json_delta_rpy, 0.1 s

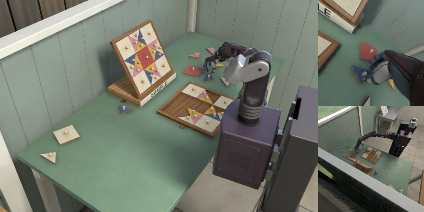R 355 -700 45, 0 0 -100, 90 -44 0, 22, tips 13 22 104, 20 57 105, 5 56 105, -8 34 56, -18 32 50. Base. Camera -9 779 1011, 32 -71 -63, -91 -41 1

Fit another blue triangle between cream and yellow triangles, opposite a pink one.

{"arm": {"position": {"x": 0.1, "y": -0.2, "z": -2.4}, "grip": 0.17, "thumb": {"thumb_x": 0.0, "thumb_y": 2.4, "thumb_z": 0.0}, "index": {"index_x": 0.0, "index_y": -2.4, "index_z": 0.0}, "middle": {"middle_x": 0.0, "middle_y": -2.0, "middle_z": 0.0}}}
